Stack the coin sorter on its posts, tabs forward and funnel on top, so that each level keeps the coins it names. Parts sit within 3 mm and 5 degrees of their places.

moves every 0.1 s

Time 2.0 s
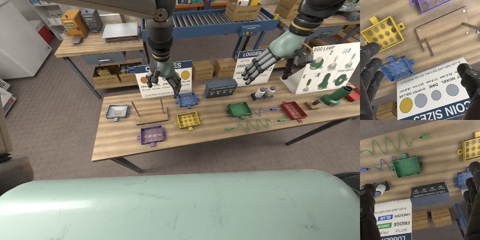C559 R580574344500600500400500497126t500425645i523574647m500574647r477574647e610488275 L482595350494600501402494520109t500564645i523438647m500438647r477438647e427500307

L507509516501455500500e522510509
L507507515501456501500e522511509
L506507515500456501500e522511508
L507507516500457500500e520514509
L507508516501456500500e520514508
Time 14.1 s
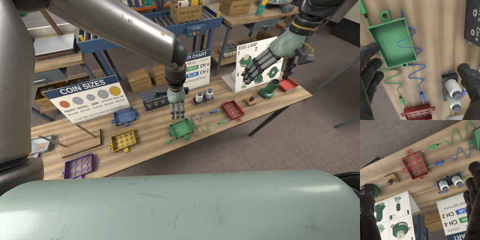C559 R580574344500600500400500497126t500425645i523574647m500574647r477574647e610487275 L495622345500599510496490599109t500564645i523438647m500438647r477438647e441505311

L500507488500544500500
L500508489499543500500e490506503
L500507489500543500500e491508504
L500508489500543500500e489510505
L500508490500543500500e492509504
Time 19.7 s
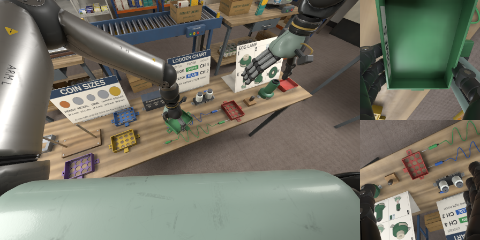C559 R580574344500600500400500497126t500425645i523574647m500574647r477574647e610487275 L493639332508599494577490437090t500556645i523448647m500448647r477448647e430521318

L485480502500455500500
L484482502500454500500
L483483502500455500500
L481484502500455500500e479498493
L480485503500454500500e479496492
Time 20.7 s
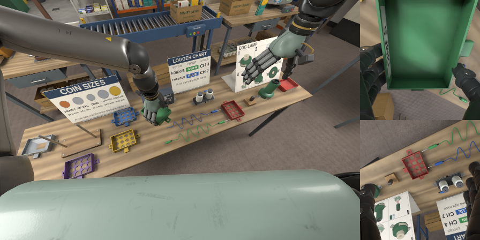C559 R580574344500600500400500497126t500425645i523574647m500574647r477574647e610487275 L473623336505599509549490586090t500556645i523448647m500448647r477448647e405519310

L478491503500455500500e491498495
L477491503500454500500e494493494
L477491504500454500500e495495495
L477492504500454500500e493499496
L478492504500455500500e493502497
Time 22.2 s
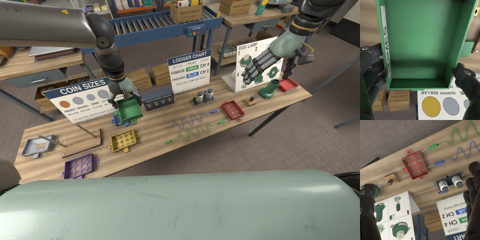C559 R580574344500600500400500497126t500425645i523574647m500574647r477574647e610487275 L435612344491600495414490449090t500556645i523448647m500448647r477448647e392514299

L476494504500456500500e492499493
L477494504500455500500e488505493
L475494503500455500500e486508493
L473494504501455500500e488503491
L473494504501461500500e491498490
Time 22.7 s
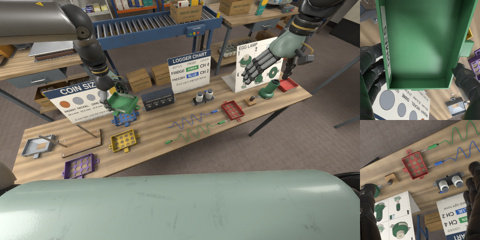C559 R580574344500600500400500497126t500425645i523574647m500574647r477574647e610487275 L422610347499599490483490402090t500556645i523448647m500448647r477448647e385515294

L475493504500471500500e493499492
L481495502500482500500e495501496
L491497501500493501500
hold
L501499499
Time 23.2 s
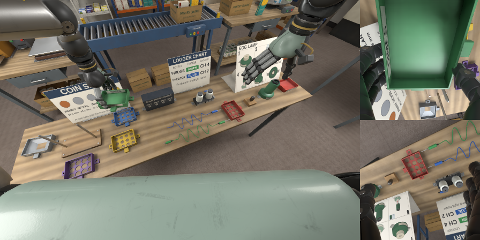C559 R580574344500600500400500497126t500425645i523574647m500574647r477574647e610487275 L414608349501599490513490401090t500556645i523448647m500448647r477448647e383515291

hold
hold
hold
L501499498
hold
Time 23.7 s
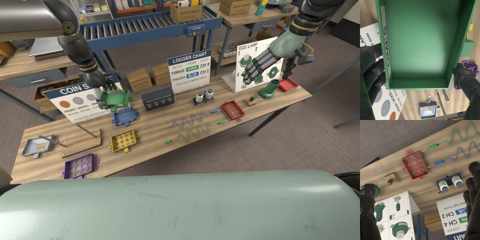C559 R580574344500600500400500497126t500425645i523574647m500574647r477574647e610487275 L414608348501599490512490401090t500556645i523448647m500448647r477448647e383515291

hold
hold
B499504505
B496515518
L498499498500499499500 B492529535
B488540550
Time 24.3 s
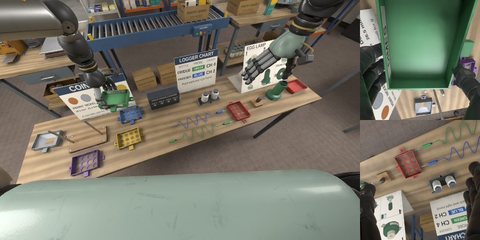C559 R579575344499600500400499497126t500425645i523574647m500574647r477574647e607487274 L413607348500599490513490401090t500556645i523448647m500448647r477448647e379515290

B486547558
L496500498 B485549559
B487543552
B491530538
B495515520
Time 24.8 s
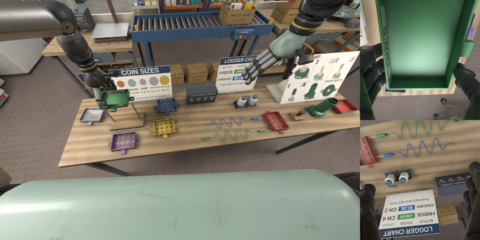C559 R581573344501600500400501497126t500425645i523574647m500574647r477574647e614487275 L415608348503599490513490401090t500556645i523448647m500448647r477448647e386515292

hold
L507498501
hold
hold
hold
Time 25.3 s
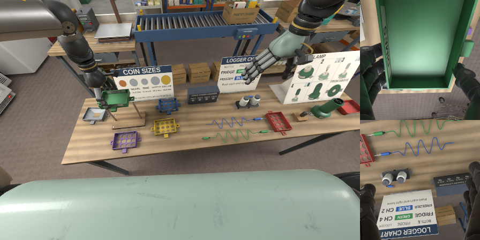C559 R580575344500600500400500497126t500425645i523574647m500574647r477574647e609487275 L414608348501599490513490401090t500556645i523448647m500448647r477448647e381515291

hold
hold
hold
hold
L501500499
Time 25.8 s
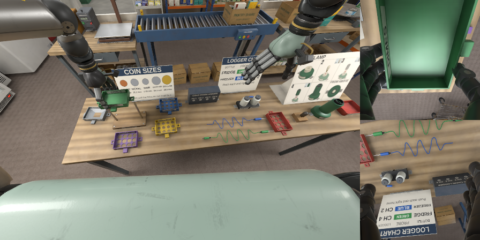C559 R580574344500600500400500497126t500425645i523574647m500574647r477574647e610487275 L414608348502599490513490401090t500556645i523448647m500448647r477448647e382515291

L500504500501501500500
L500509502502501499500
L500512502
L501512501501501500500
L501511500
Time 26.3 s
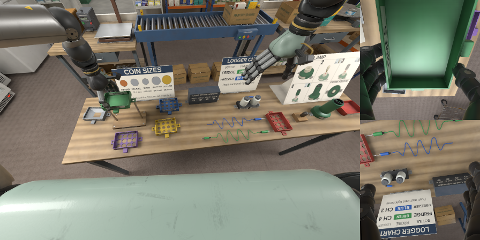C559 R580574344500600500400500497126t500425645i523574647m500574647r477574647e610487275 L414613350502600492512491401090t500556645i523448647m500448647r477448647e382518292

L500512498
L500516498
L500520499
L501528499
L501535499
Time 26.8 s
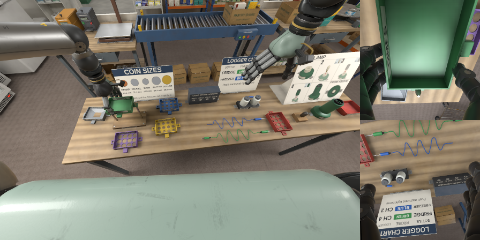C559 R580574344500600500400500497126t500425645i523574647m500574647r477574647e610487275 L414624350502600492512492401090t500556645i523448647m500448647r477448647e382524295

L501538499e500526509
L501538499
L501537499e501529508
L501537498e500529506
L501533498e504523507
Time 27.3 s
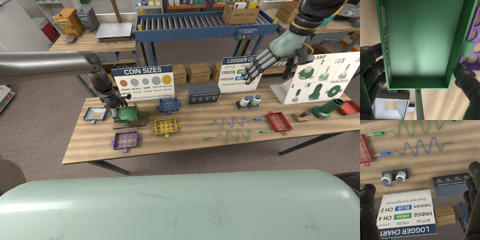C559 R580574344500600500400500497126t500425645i523574647m500574647r477574647e610487275 L414645350502600492512491401090t500556645i523448646m500448647r477448647e382538299

L501525499
L501516498
L501508498
L501503499
hold
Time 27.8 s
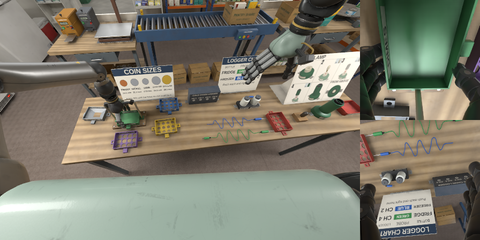C559 R580574344500600500400500497126t500425645i523574647m500574647r477574647e610487275 L414654350502600492512492401090t500556645i523448646m500448647r477448647e383543300

hold
Lt500472499i500516500m500516500r500516500
L501498499t500490500i500506500m500506500r500506500
Lt500501500i500499500m500499500r500499500
hold
Li500499500m500499500r500499500
Lt500501500
L501497499t500502500i500497500m500497500r500497500
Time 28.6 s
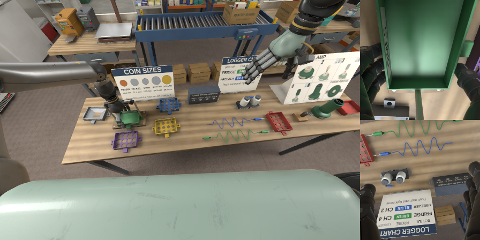C559 R580574344500600500400500497126t500425645i523574647m500574647r477574647e610487275 L414654350502600492512492401095t500558644i523445646m500445646r477445646e382543300

L500495499t500506500i500493500m500493500r500493500
L500488499t500508500i500491500m500491500r500491500
L500479499t500505500i500494500m500494500r500494500
L500464499i500498500m500498500r500498500
L500452499500502500500e498475494
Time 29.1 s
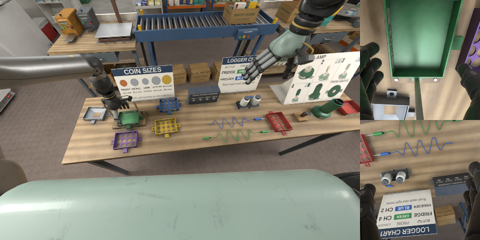C559 R580574344500600500400500497126t500425645i523574647m500574647r477574647e610487275 L415644350502600492512492401110t500565644i523437647m500437647r477437647e381538298

L504447500500511500500e503472497
L509448502500522500500e508471500
L517458506500532500500t500499500e515474506
L524469509501539500500e521478511
L531479511501542500500e526482515
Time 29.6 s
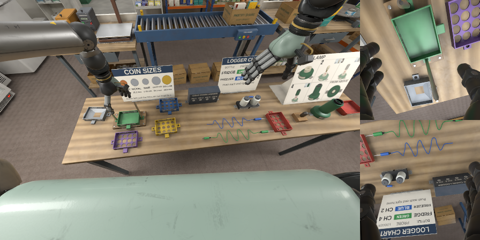C559 R580574344500600500400500497126t500425645i523574647m500574647r477574647e610487275 L421620353499600494465494406109t500564644i523437647m500437647r477437647e385523298

L534486512501542499500e528487517
L535492513501542499500t500500501e529490517
L536497513501543498500e530492517
L536501513501542498500e530494516
L537503513501543498500e532496516
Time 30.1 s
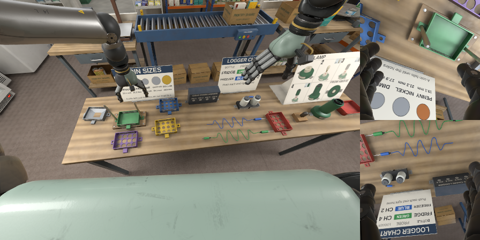C559 R580574344500600500400500497126t500425645i523574647m500574647r477574647e610487275 L441617360498600498408497461109t500564645i523437647m500437647r477437647e400517306

L536505513501542498500e532499515
L535506513500543498500e530505515
L535507513500543498500e529510515
L535508513500542498500e533508514
L535508513499542498500
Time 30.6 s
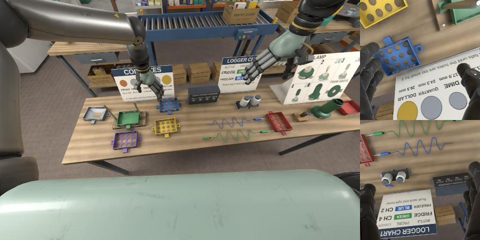C559 R580574344500600500400500497126t500425645i523574647m500574647r477574647e610487275 L461621368500600499409501540109t500564645i523437647m500437647r477437647e417519314

L535507513499543498500e538510512
L535508513499543498500e539514511
L534510512499542498500e542516510
L536511513499540499500e546521508
L534513513499535499500e548526506
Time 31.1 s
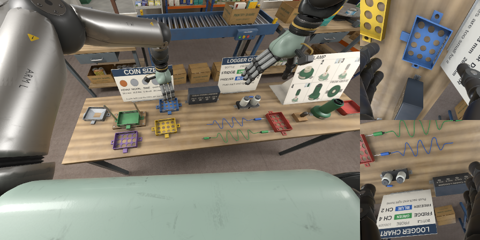C559 R580574344500600500400500497126t500425645i523574647m500574647r477574647e610487275 L481626376501600495466505594109t500564645i523437647m500437647r477437647e440526320

L523516508500522499500e534526504
L512517503501510500500e517523503
L502511500501503500500e508512501
Le505504500
hold
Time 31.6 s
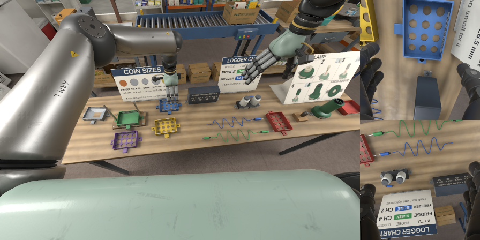C559 R580574344500600500400500497126t500425645i523574647m500574647r477574647e610487275 L487632378501600495487505599109t500564645i523437647m500437647r477437647e449534320

hold
hold
hold
L498499498
L497499498
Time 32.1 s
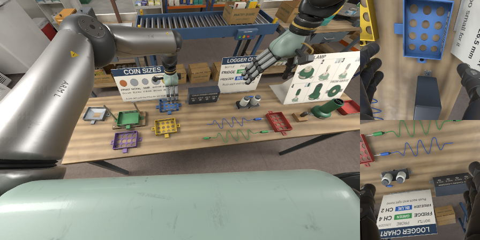C559 R580574344500600500400500497126t500425645i523574647m500574647r477574647e610487275 L487633378501600495486505599109t500564645i523437647m500437647r477437647e449534321

hold
hold
hold
L500510499i500501500
L501522499500501500500t500494501i500503501m500503501r500503501
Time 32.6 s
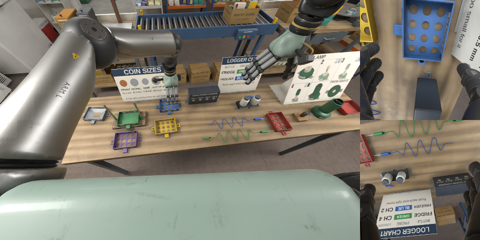C559 R580574344500600500400500497126t500425645i523574647m500574647r477574647e610487275 L487636378501600495486505599109t500564645i523438647m500437647r477437647e449535321

L501529499t500499500i500502500m500502500r500502500e508528503
L500531499t500497500i500502500m500502500r500502500e508532501
L499532498t500490501i500506501m500505501r500505501e509528501
L499531498t500501500i500501500m500501500r500501500e510527499
L499526499i500499500m500499500r500499500e511527498
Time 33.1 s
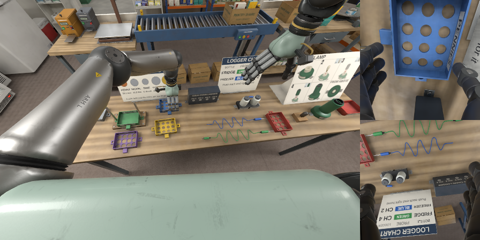C559 R580574344500600500400500497126t500425645i523574647m500574647r477574647e610487275 L488653379501600495487505599100t500559646i523442647m500441647r477441647e453549321

L499520498t500505499e509522498
L499509498
hold
L499499499
hold
